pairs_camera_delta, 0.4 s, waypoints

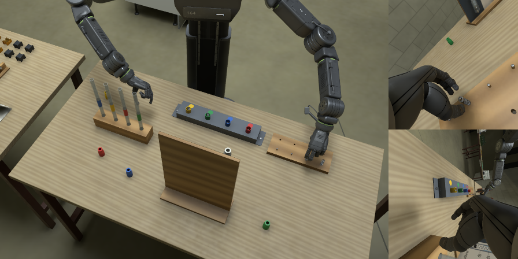R -207 -114 1516, 7 92 38, 99 -10 8, 26, tips 13 13 104, 12 66 105, 6 37 62, -8 34 56, -18 33 50. L 448 91 1423, 0 58 82, 39 -75 53, 27, tips 13 -19 104, 20 -60 106, 5 -59 105, -8 -33 55, -18 -33 50. Base. Camera 1287, 0 -57 -82

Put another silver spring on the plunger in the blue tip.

R: position x=-1 y=+0 z=+0 grip=-1 thumb thumb_x=+0 thumb_y=+0 thumb_z=+0 index index_x=+0 index_y=+0 index_z=+0 middle middle_x=+0 middle_y=+0 middle_z=+0 ring ring_x=+0 ring_y=+0 ring_z=+0 little little_x=+0 little_y=+0 little_z=+0 | L: position x=+0 y=+9 z=+14 grip=-14 thumb thumb_x=+0 thumb_y=-7 thumb_z=+0 index index_x=+0 index_y=+10 index_z=+0 middle middle_x=+1 middle_y=+8 middle_z=+0 ring ring_x=+0 ring_y=-1 ring_z=-1 little little_x=+0 little_y=+0 little_z=+0 | base forward=+0 left=+0 turn_left=+0.0
